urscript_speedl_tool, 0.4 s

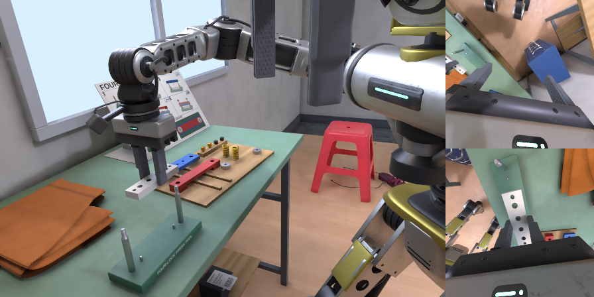R -154 267 531, 1 100 0, -88 1 48, 32. L 51 42 256, 0 100 0, 20 0 -98, 110. Base. Camera 424, -3 38 92, 100 7 0

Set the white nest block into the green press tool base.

speedl(in_tool([0.065, -0.034, 0.037, 0.00, 0.02, -0.06]), a=5) # right
rq_move(206) # right
speedl(in_tool([0.000, 0.000, 0.000, 0.00, 0.00, 0.00]), a=5) # left
rq_move(0) # left
set_base([0.000, 0.000, 0.000])
